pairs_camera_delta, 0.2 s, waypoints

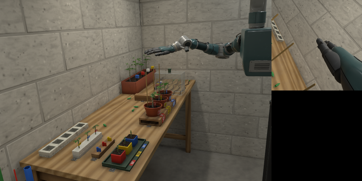R 147 -189 1492, -48 81 33, -85 -34 -39, 29, tips 56 104 74, 27 143 97, 4 153 102, -18 145 97, -40 123 85. Base. Camera 549, -6 -96 -27

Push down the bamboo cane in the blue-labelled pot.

position x=-20 y=+13 z=-1 rotation rx=-7.8 ry=+3.2 rz=-2.0 grip=-1 thumb thumb_x=+0 thumb_y=+0 thumb_z=-1 index index_x=+0 index_y=+0 index_z=+0 middle middle_x=+0 middle_y=+0 middle_z=+0 ring ring_x=+0 ring_y=+0 ring_z=+0 little little_x=+0 little_y=+1 little_z=+0 | base forward=+0 left=+0 turn_left=+0.0
